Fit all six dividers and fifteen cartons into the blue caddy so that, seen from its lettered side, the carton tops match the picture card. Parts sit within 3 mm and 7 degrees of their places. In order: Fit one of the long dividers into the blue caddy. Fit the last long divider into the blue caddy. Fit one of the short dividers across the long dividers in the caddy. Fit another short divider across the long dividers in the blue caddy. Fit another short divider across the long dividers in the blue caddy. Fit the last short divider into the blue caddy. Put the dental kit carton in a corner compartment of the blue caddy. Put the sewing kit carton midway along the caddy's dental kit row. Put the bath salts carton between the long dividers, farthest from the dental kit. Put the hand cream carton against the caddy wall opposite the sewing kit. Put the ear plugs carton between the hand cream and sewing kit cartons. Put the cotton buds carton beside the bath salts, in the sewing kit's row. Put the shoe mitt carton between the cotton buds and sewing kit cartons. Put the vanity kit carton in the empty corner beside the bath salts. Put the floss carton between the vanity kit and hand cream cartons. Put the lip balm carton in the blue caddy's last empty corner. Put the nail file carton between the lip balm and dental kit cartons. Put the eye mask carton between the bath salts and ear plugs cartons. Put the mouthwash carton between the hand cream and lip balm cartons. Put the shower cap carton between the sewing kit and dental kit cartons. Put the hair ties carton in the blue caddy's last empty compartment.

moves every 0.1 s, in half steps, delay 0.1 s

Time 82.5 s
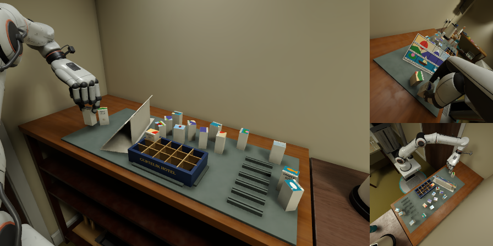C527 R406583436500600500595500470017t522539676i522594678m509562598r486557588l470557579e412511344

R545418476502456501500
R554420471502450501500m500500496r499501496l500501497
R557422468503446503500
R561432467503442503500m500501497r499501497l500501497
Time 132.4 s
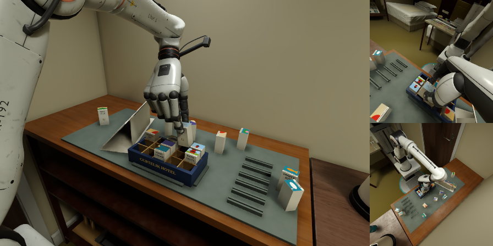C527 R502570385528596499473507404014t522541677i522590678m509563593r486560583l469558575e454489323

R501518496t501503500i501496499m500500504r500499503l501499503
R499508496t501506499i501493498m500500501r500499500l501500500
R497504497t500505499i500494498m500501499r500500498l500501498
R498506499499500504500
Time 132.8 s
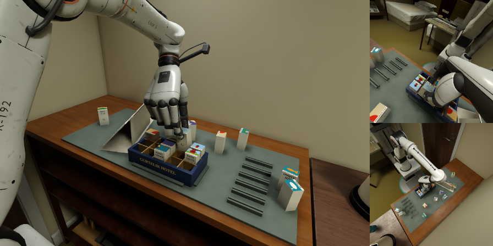C527 R502574384528596499473507404013t522541677i522589678m509562598r486558587l470557579e455490324

R508512500498500513500i500496499r500500499
R518520503495500518500l501500501
R520532502493500519500m500500501r500500501
R513538502496500514500
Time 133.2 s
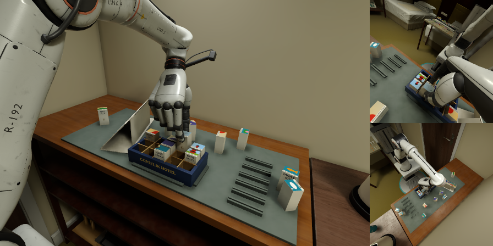C527 R503577385520598497473503404014t522541677i522589678m509562596r486558585l469558577e458492327

R506534498498500507500
R501524498t500502500i500498500
R499512498t500501500i500499500m500500499
R499504498t500499500i500501500
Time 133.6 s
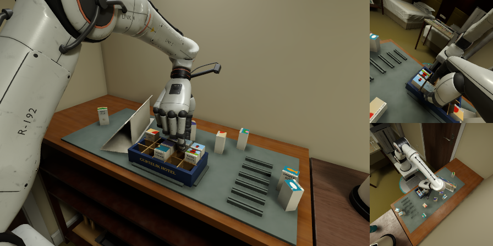C527 R504585385513599494473498404014t522541677i522590678m509562597r486559586l470557578e461496331

R499500498t500498500i500501500
Rt500497500i500502500
Rt500497500i499503500
Rt500495500i499507500m500500503r500499502l500499502
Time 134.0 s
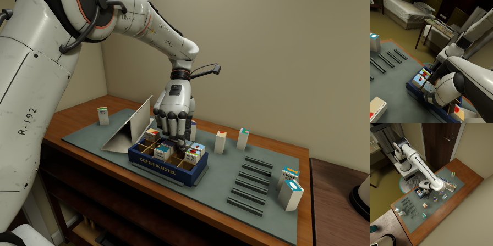C527 R505586385513599494473498404017t521539677i522591678m509562596r486559586l470557578e461496331

Ri500506500m500498505r500500503
Rt500498500m500498505r500500503l500500502
Rm500499505r500500503l500500502
R499494498r500500503l500500502
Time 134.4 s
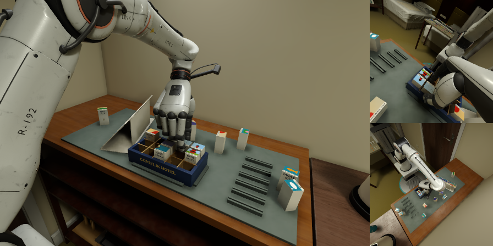C527 R505586385513599494473498404023t521534677i522598678m509560601r486558589l469557580e461496331

R499484498m500501503r500500503l500500502
R503470497500498500500t500498500i499502500r500500503l501500502
R514456492500494500500i499503500m499501502r500499502
R531452484501486502500l501499501
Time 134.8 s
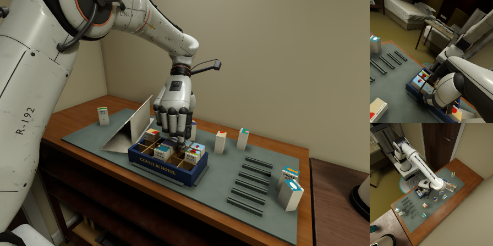C527 R505581385513599495474498403025t521534677i521599679m509561604r486558593l469557583e461496330

R559468474501472504500t500499500l500499501
R584488466499462504500l500499501
R599498461499456504500
R604498458501452504500
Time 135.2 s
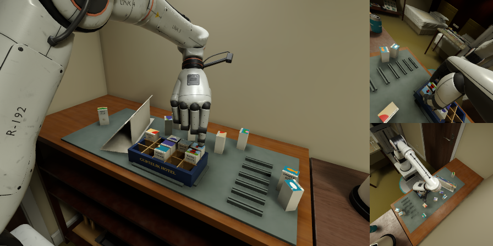C527 R517576380511599498492498400027t521533677i521601679m509562605r486557594l469556584e462493325

R608498457501450504500
R608498457499450502500
R607498459499452502500
R609498459501452502500
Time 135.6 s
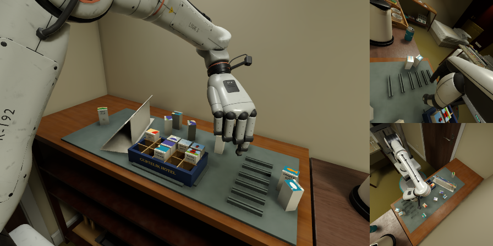C527 R543576371506600501534499406028t521532677i521601679m509562605r486557594l469555584e465490318

R606500457501452502500
R604500458499450502500
R601506461498452501500
R588514467499460498500
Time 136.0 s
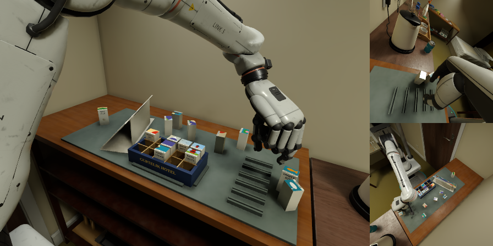C527 R566576362501600501565500424028t521532677i521601679m509562605r486557594l469555584e469488312

R561516475499472498500
R537514485499482498500
R515506495
hold
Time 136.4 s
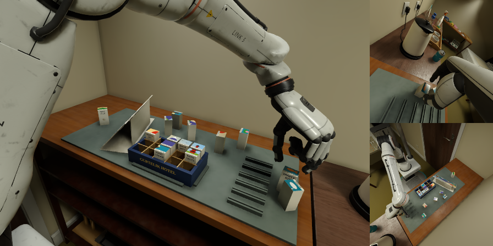C527 R578580357499600499579500438028t521532677i521601679m509562605r486557594l469555584e473489309

hold
R498498499
hold
hold
R499506498
